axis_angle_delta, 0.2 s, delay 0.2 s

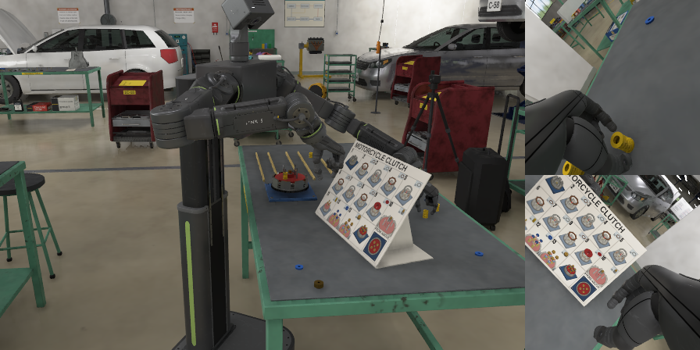R 455 -296 1138, 0 0 -100, 64 77 0, 15, tips 13 20 104, 13 58 105, 5 36 62, -8 34 55, -18 33 50. L 664 243 872, 0 0 -100, -99 16 0, 19, tips 13 -17 104, 13 -62 105, 6 -36 63, -8 -33 55, -18 -33 50. Base. Camera 778 -1385 1504, -40 86 -31, 91 42 0

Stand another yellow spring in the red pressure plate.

right position: 0.0 0.0 0.0; gripper: 1.5; thumb: 0.0 0.0 0.0; index: 0.0 0.0 0.0; ring: 0.0 0.0 0.0; little: 0.0 0.0 0.0
left position: 0.0 0.0 0.0; gripper: 1.2; thumb: 0.0 -0.5 0.0; index: 0.0 0.4 0.0; middle: 0.0 0.0 0.0; ring: 0.0 0.0 0.0; little: 0.0 0.0 0.0
base: 0.0 0.0 0.0
